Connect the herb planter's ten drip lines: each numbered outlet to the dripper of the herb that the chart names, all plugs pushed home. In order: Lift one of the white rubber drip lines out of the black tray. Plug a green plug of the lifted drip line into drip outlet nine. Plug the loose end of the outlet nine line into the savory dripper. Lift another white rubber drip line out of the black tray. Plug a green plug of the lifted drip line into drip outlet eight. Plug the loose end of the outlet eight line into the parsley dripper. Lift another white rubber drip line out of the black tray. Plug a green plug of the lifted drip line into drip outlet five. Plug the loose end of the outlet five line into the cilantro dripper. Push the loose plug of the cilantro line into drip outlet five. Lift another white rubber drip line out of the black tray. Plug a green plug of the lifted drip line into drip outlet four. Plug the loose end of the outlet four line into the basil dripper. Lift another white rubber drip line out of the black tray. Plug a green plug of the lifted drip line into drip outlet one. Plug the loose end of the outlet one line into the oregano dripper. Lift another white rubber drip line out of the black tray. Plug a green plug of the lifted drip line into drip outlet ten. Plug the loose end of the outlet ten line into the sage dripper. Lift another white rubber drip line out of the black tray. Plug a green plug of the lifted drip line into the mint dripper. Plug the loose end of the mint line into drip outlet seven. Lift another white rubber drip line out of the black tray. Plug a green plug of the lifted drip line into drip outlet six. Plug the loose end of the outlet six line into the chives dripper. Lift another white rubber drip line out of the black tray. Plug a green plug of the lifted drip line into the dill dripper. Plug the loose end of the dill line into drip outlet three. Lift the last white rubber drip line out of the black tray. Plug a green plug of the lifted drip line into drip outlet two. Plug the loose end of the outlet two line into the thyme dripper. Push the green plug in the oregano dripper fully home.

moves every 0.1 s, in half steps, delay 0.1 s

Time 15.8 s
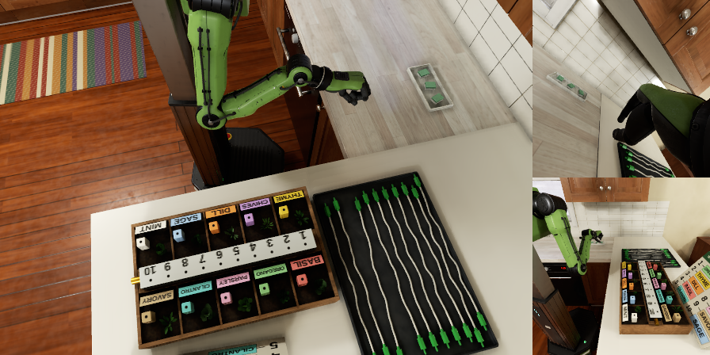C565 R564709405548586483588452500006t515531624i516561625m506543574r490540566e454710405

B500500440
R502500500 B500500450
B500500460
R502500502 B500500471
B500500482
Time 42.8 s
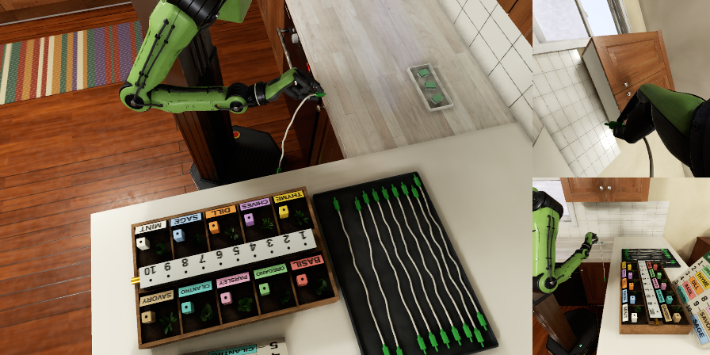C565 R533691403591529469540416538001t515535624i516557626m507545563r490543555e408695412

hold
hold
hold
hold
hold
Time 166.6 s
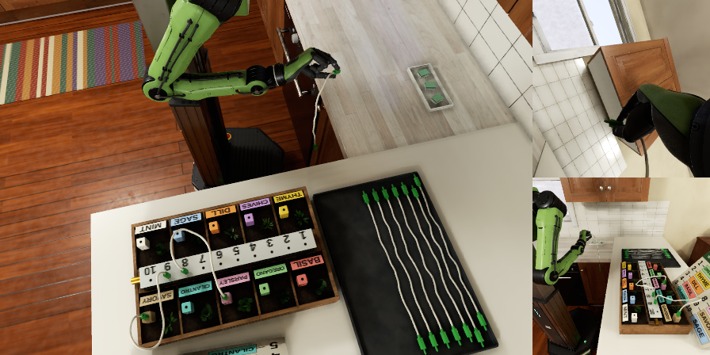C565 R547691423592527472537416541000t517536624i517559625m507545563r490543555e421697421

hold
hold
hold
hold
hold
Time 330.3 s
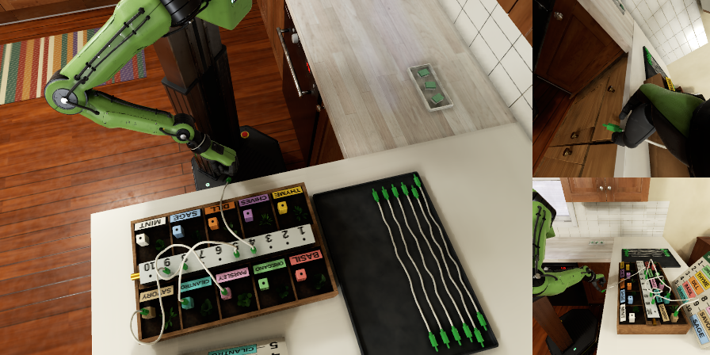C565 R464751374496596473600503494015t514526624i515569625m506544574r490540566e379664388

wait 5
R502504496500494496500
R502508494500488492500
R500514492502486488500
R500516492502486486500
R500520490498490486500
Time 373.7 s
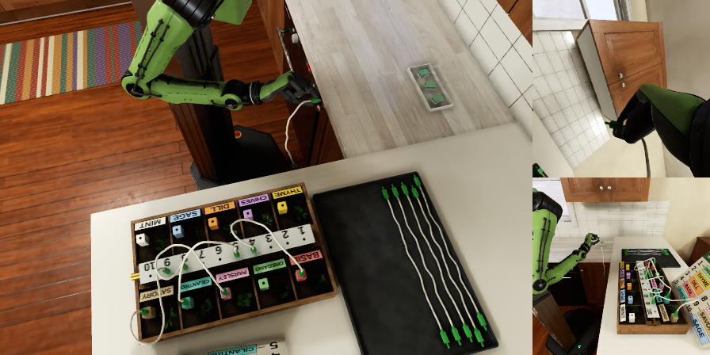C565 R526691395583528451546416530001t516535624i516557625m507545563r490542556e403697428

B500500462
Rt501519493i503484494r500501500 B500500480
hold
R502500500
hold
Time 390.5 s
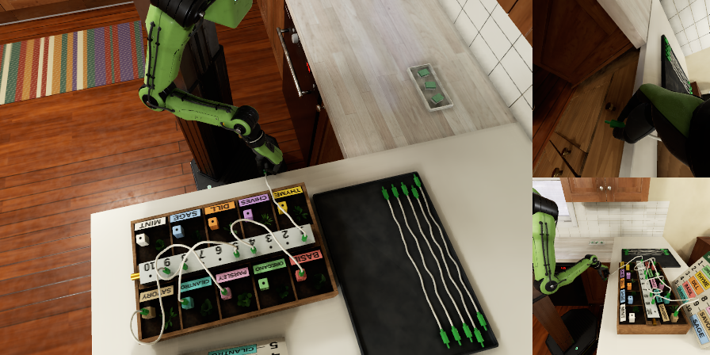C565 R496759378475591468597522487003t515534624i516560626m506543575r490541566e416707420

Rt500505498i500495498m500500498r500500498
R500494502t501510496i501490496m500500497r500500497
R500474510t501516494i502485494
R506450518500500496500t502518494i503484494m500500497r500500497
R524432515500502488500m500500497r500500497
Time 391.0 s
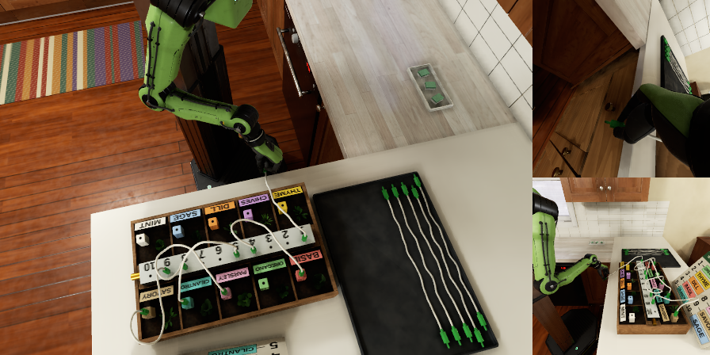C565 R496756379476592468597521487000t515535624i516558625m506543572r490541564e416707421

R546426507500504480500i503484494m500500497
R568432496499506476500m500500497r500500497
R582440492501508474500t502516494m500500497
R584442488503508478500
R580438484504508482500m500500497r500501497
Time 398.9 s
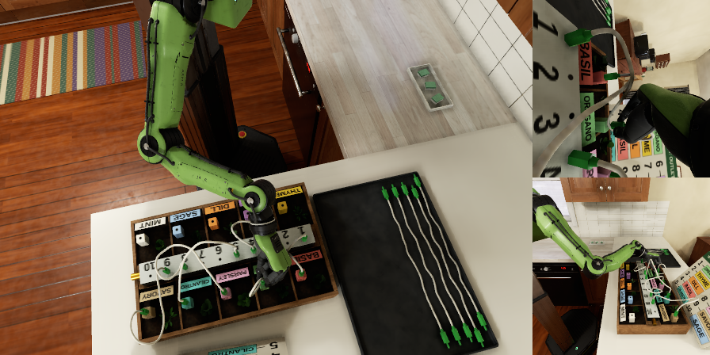C565 R495721284459574446576495435002t515535624i516559625m506546563r490543555e432685361

hold
R498504500t503515495i502486495m500499501r500499501
R496508500t504524490i504476490m500499502r500499502
R496510500t505528487i506472486m500499501r500500501
R496512500t505528487
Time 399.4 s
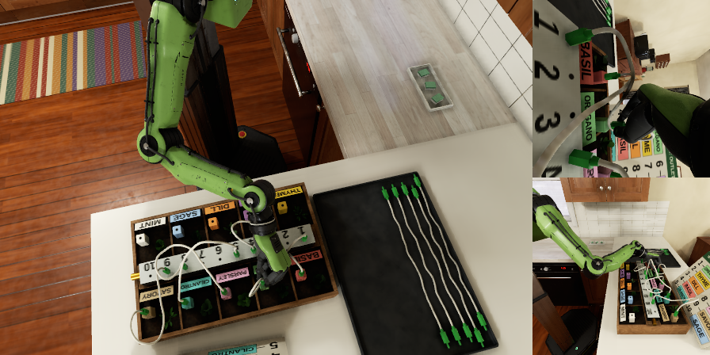C565 R495721284459574446576495435000t515537623i517559625m506544564r490543557e432685361

R496518500502500500500i504471486m500501499
R496518498r500500499
R496516500t505527488
hold
hold
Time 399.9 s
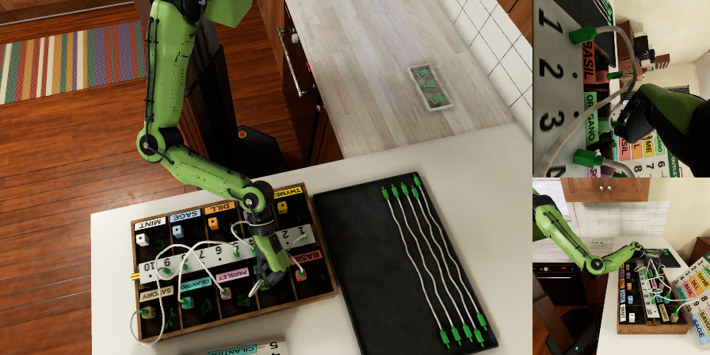C565 R495723284460574446576494436000t515538623i516559625m506545563r490543556e432685362

R496514498
hold
hold
hold
R494512500
hold
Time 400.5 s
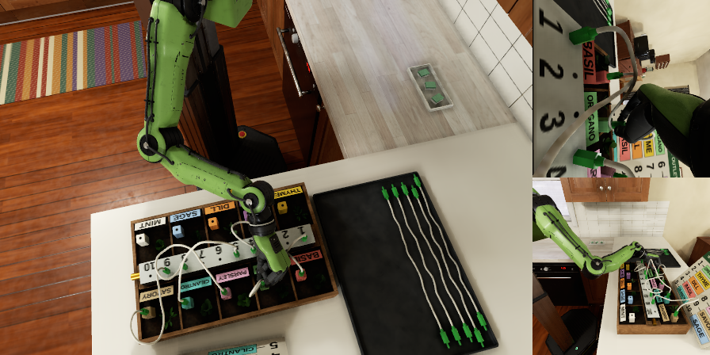C565 R495723284460574446576494436000t514538623i516559625m506545563r490543556e432685362

R492516500
R492522500
R492526500504502502500
R492528498504502502500
R490528498t505526488
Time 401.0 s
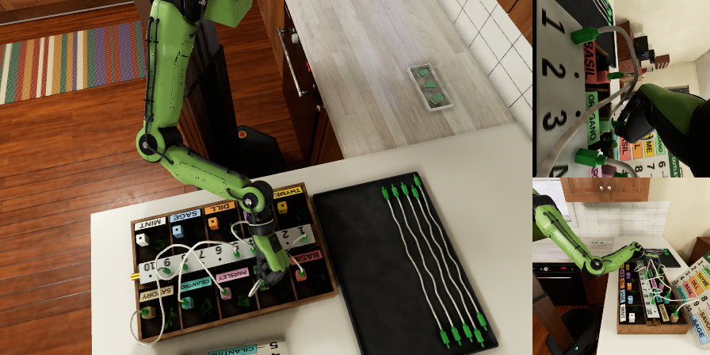C565 R495723284460575446576494436000t513538623i516560625m506545563r490543556e432685362

R490526498
hold
R490520498
R492508498
R496496498500502502500
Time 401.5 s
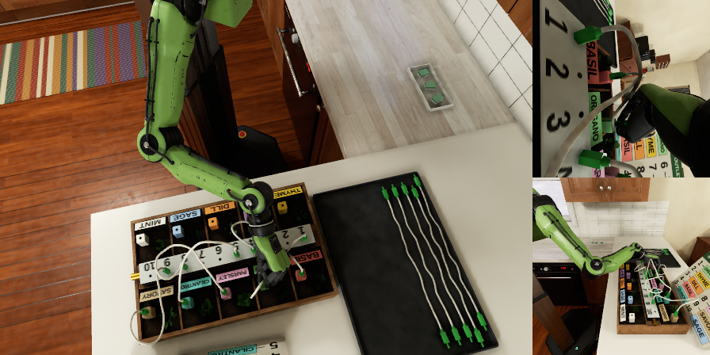C565 R495724284461575447576494436000t512540622i516561626m506545563r490543556e432685362

R496494498500502502500
hold
hold
R500498502
Rt503525488
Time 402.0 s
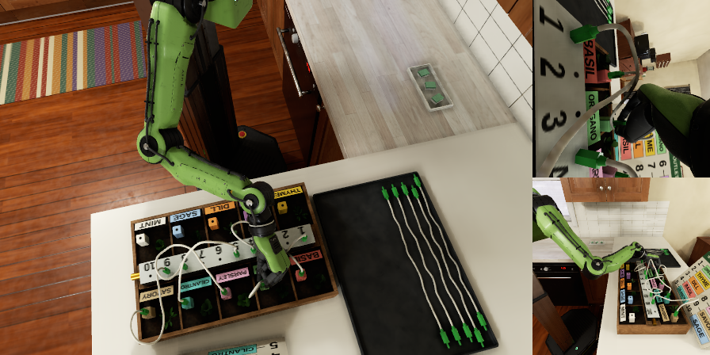C565 R495723284460575447576495435000t515539623i516560626m506545563r490543556e432685362

hold
hold
R498500500t501513495i502484494
Rt501500500i500499500
Rt500498500i500501500
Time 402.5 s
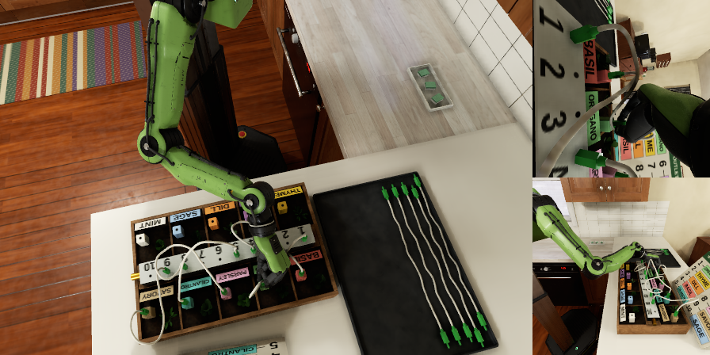C565 R495723284460575447576495435000t514539623i516561626m506545563r490543556e432685362

Rt500498500i500503500
Rt500497500i500503500
Rt500497500i500503500
hold
Rt500496500i499500499m500500503r500498504
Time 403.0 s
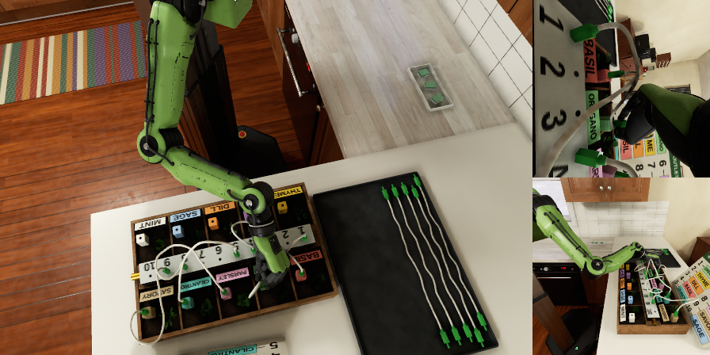C565 R494723284459575447576495435006t514535623i516565626m506545563r490543556e432685362

R502496498502504500500t501496501m500498507r500499505
R504494498504510502500m500497506r500499505
R506492498506512502500t501498501m500499506r500499506
R506492498506512502500i500499500m500501504r500499505
R504492500506510502500t500499500m500501504r500499504
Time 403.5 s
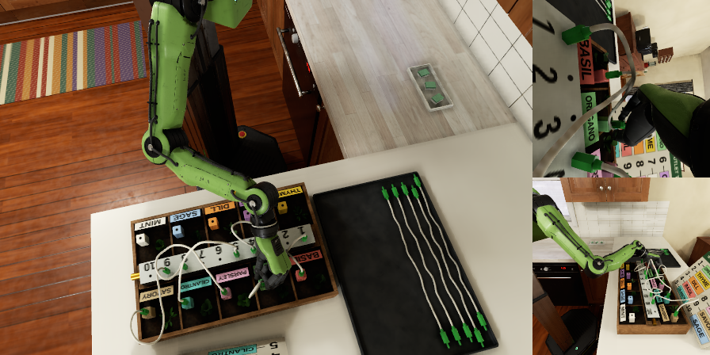C565 R495722283455576452571498430009t515530624i515565625m507543570r490541563e437686361

R502494502
R502496502502504500500
Rm500500501
R500500500500500500500
hold
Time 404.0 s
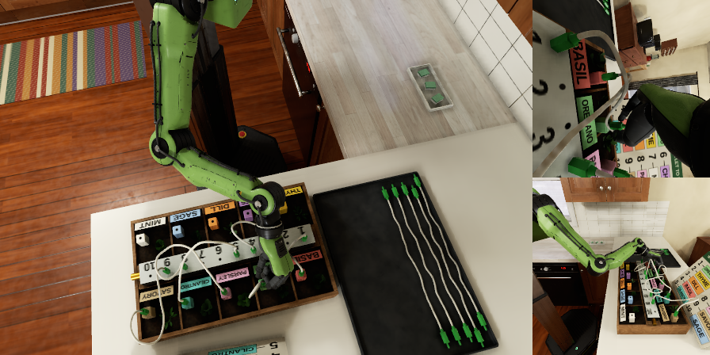C565 R496721284453577456568500427010t515529624i515564625m507544574r490540566e439686361

Rt500503500i500496500
Rt500504500i500495500
Ri500495500
Rt500504500i501495500
Rt500503500i500499500
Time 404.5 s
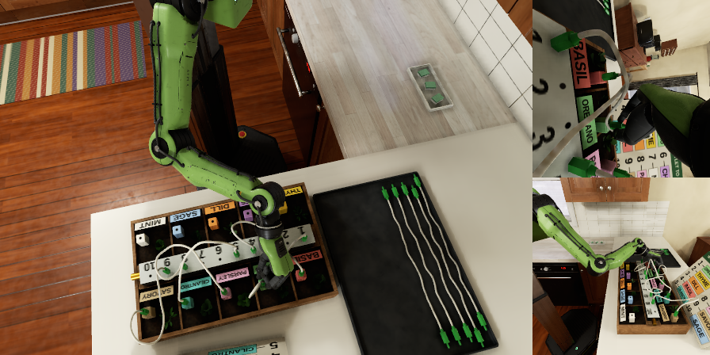C565 R496721284453577456568500427004t515533624i515560626m507544574r490540566e439686361

Rt500503500
Rt500501500i500496499
Rt501505498i502491497m500500498r500500499
Rt501509497i502486496m500500497r500500497
Rt501510497m500500497
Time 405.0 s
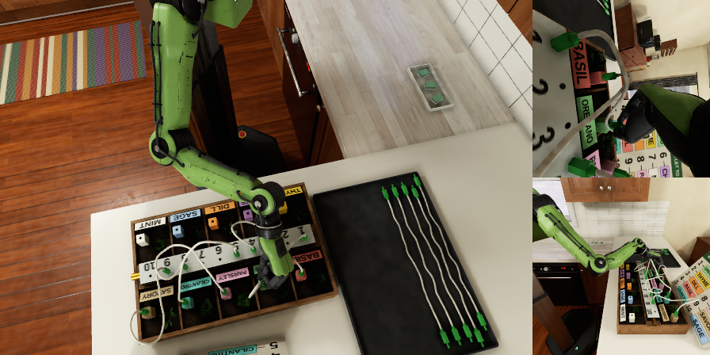C565 R496721283453577456568500427001t515535624i516558625m507544572r490540565e439686361

Rm500500497r500500497
Ri502489496m500500497r500500497
Rm500500497
Rm500500497r500500497
hold
Rm500500497r500501497
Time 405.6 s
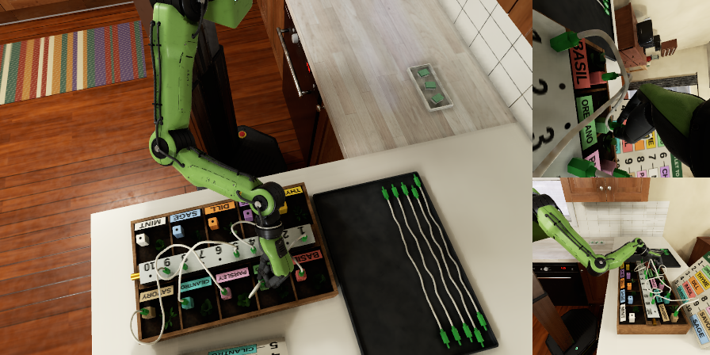C565 R496721283453577456568500427001t515535624i516558625m507544567r490540559e439686361

hold
Rt501513496i502486495m500500497
R498500502t502522491i504477490m500501498r500502499
R496502502t503528487i505471486
R496504502i506471485
R496508504t503528487i505470484m500500499
R496514502i505469484r500500499
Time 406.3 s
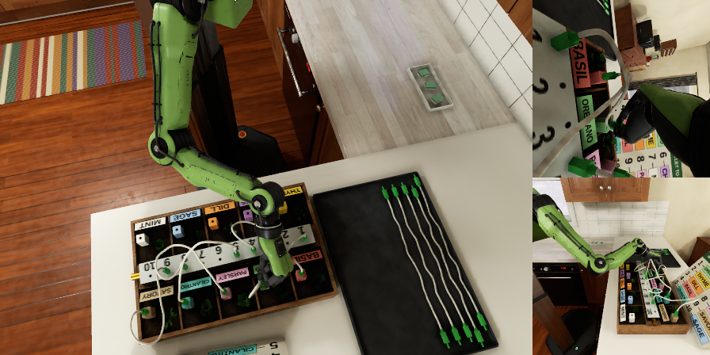C565 R495722284453577456569500427000t515537623i516558626m507545564r490543557e438686361

R494518502502500500500i506469485
hold
hold
hold
Rt505526488
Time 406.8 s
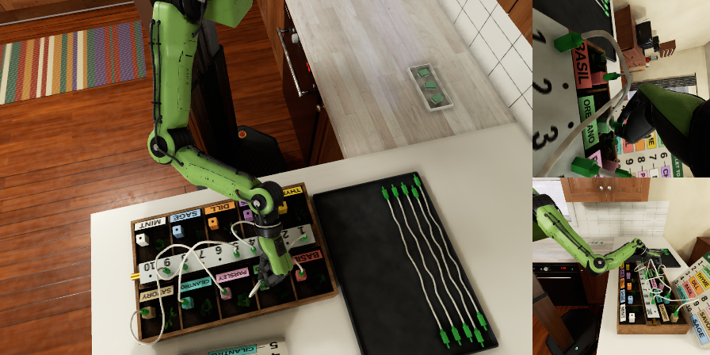C565 R496722284454577455569499428000t514537623i516559626m507545563r490543556e438686361

R492516500
hold
hold
R492514502
R492514504
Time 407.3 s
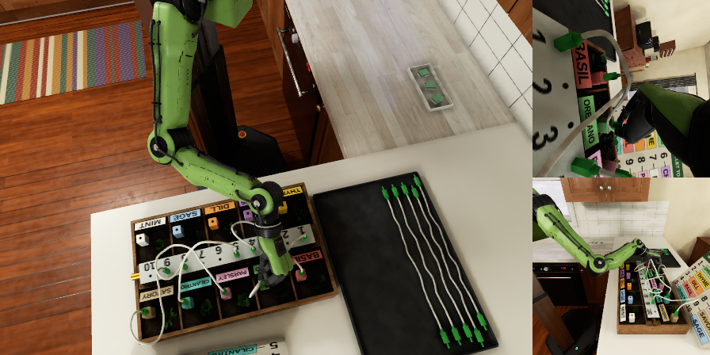C565 R496722284454577455569499428000t514538623i516559626m507545563r490543556e438686361

R490520504
R492524502
R490528502504500502500t506525489
R488532502t505526489
R486532502
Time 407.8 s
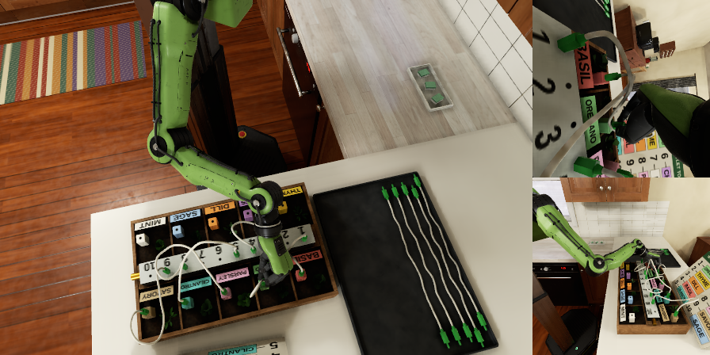C565 R496723284455577454570498428000t512539622i515560626m507545563r490543556e438687362

R484532500
R486530498
R488526498
R492514498504504504500
R494500498
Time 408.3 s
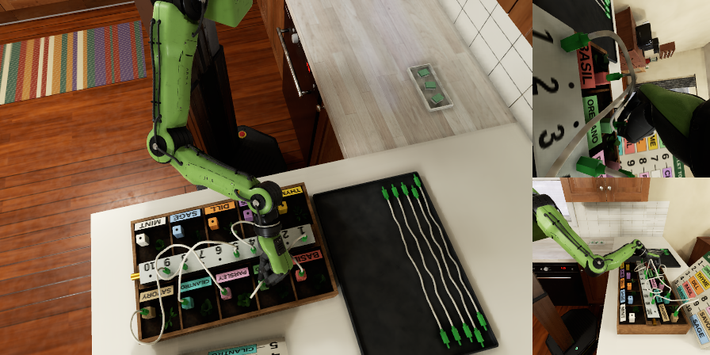C565 R496723285455577455569499428000t510540622i515561627m507545563r490543556e438687362

R494500498
R494502500
R496502502
hold
hold
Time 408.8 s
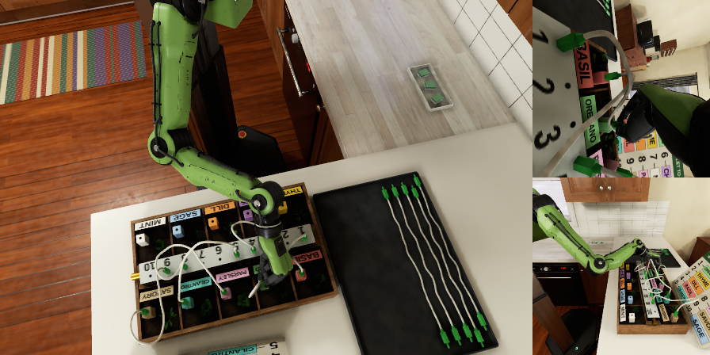C565 R495722284454577456569500427000t512539623i516560626m507545563r490543556e438687362

Rt505525488
hold
hold
R498500500500500500500t503513495i503482494
R500498500t501500500i500499500
Rt500498500i500501500
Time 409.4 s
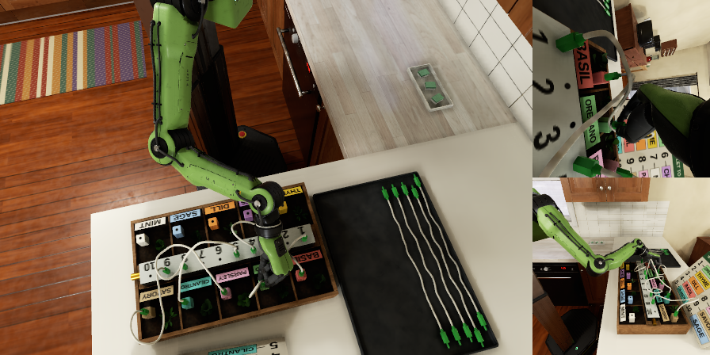C565 R496722284454577456569499427000t511538623i516561627m507545563r490543556e438687362

Rt500497500i499502500
Rt500497500i499503499
Rt501494501i499505499m500500502r500499502
Rt502495501i499504499m500500504r500498506
Rt503496501i500501499m500499504r500498508
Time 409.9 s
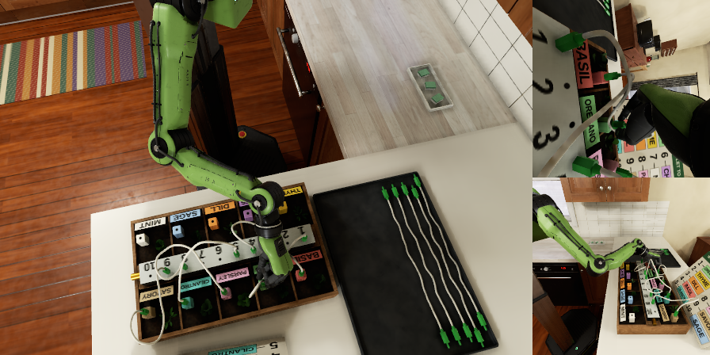C565 R495722284454577456569500427007t512533623i515566626m507545564r490542557e438687362

Ri500498500m499499507r500498506
Rm499500505r500499505
R500496498t501499500i500498500
R500492494m500500502
R500494496500502502500m500500502
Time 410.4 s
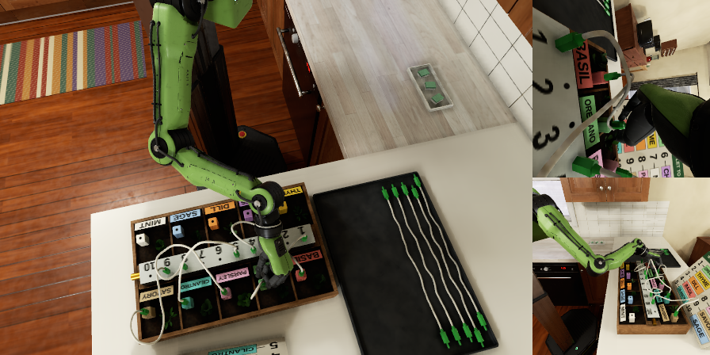C565 R495722284454577456569500427009t515530624i515565626m506544571r490540565e439686361

Rm500500502
R500500500500500500500m500500502
hold
hold
Rt500503500i500495500m500500501
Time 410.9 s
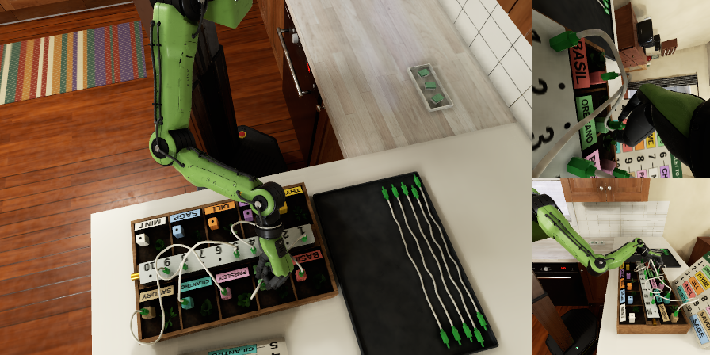C565 R495721283453577456568500427009t515530624i515564626m506544574r490540566e439686361

Rt500504500i501494500
Ri501494500
Rt500504500i500499499
Rt500503500i500499499
Rt500504500
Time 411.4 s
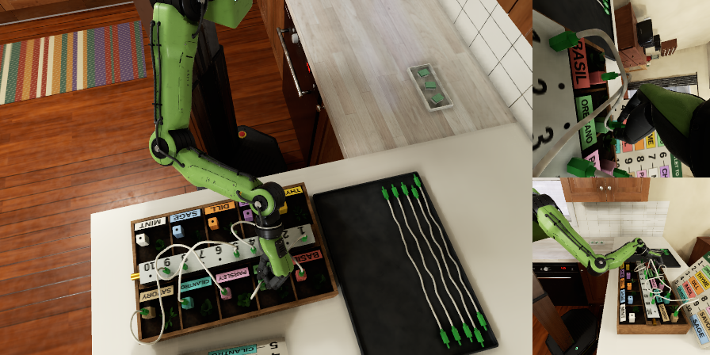C565 R495721283453577456568500427003t515534624i516561625m506544574r490540566e439686361

Rt500501499i501495499
Rt500505498i501490498m500500497r500501498
Rt501509497i502487496r500500497
Rm500500497
Rt501510497m500500497r500500497
Rm500500497r500500497
Rm500500497
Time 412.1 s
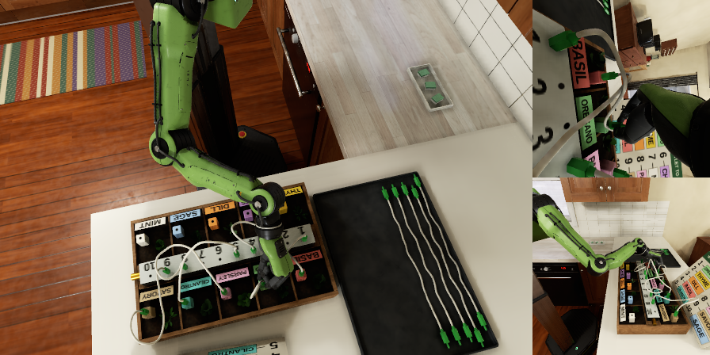C565 R496721283453577456568500427001t515535624i516558625m506544570r490540562e439686361

Rm500500497r500500497
hold
Rt501513496i502486495m500500497r500501497
R498500504t502522491i504477490m500500497
R496502504t504528487i506471486r500501499
R496506504m500501497r500501499
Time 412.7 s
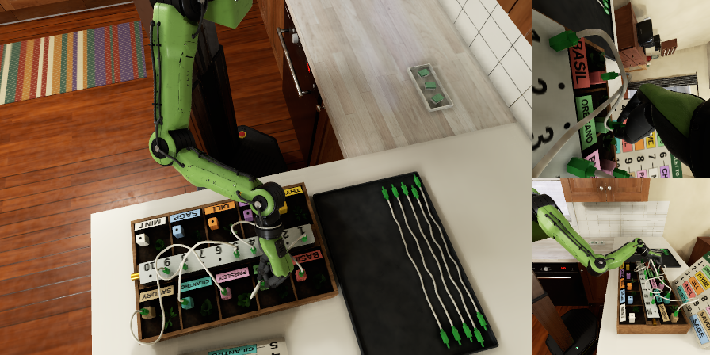C565 R495721283453577456568500427000t515536624i517558625m507544565r490541557e439686361

R496510504t503527488
R496514502i506470485r500501499
R496518502502500500500r500501499
Rt504526488
R494518500
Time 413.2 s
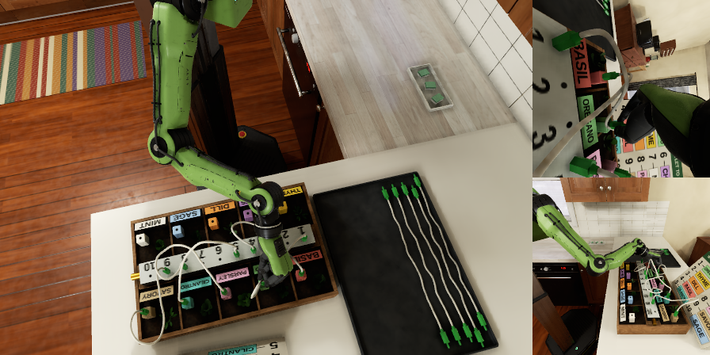C565 R495722284454577455569499427000t514537623i516559625m507545563r490543556e438686361

hold
hold
hold
hold
hold
R494512502
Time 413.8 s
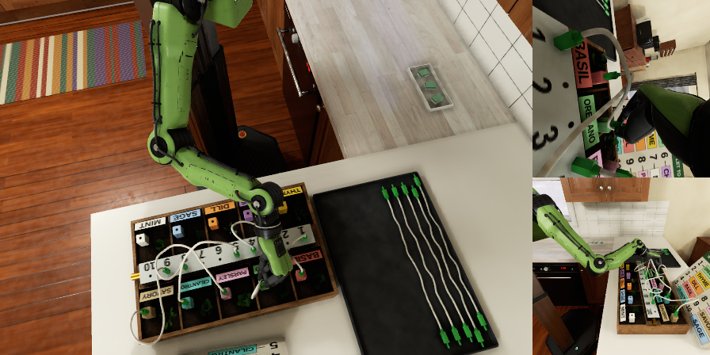C565 R495722284454577455569499427000t514537623i516559625m507545563r490543556e438686361

hold
R492516502
R492522502
R490528502504500502500
R490532502
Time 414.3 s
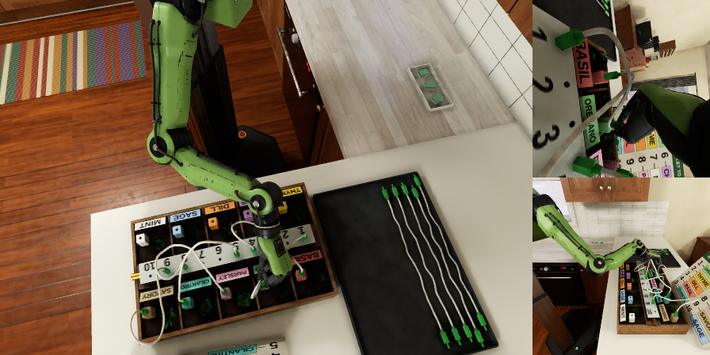C565 R495723284455577455569499428000t513538623i516559626m507545563r490543556e438687362

R488532502
R488532500
R490530500
R490528500
R494514498
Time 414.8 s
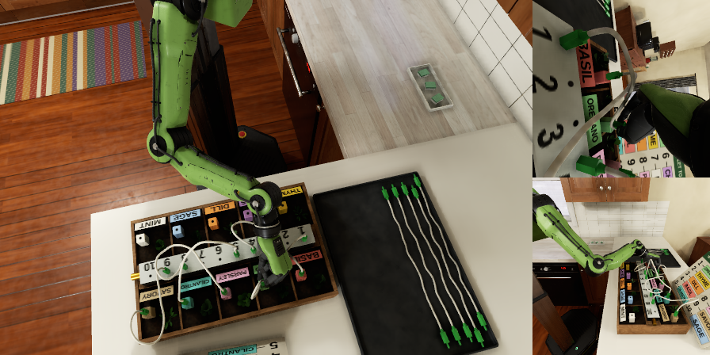C565 R495723284455577455569498428000t511539622i515560626m507545563r490543556e438687362

R498500498502504504500
R498498498
hold
R498500502
hold
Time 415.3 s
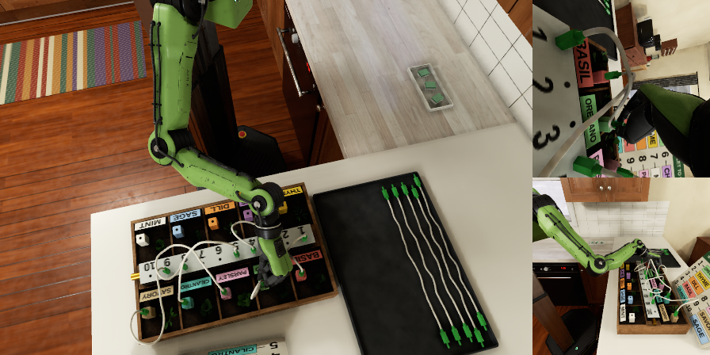C565 R495723284453577456568500427000t513538623i516560626m507545563r490543556e438687362

R498500502500500500500
Rt504525489
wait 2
Rt502513495i503483494
Rt501500500i500500501
Rt500499500i499501500
